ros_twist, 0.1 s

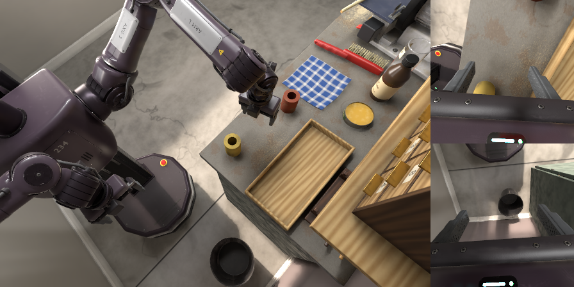R 306 31 136, 0 0 -100, 0 100 0, 110. L 395 508 107, -2 8 -100, 97 23 0, 85. Camera 614 190 778, -35 21 -91, 71 70 -11

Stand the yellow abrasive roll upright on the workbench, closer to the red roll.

right_twist: {linear: {x: 0.000, y: 0.000, z: 0.000}, angular: {x: 0.00, y: 0.00, z: 0.00}}
right_gripper: {position: 0.110}
left_twist: {linear: {x: -0.037, y: -0.240, z: -0.002}, angular: {x: -0.13, y: -0.06, z: -0.41}}
left_gripper: {position: 0.085}
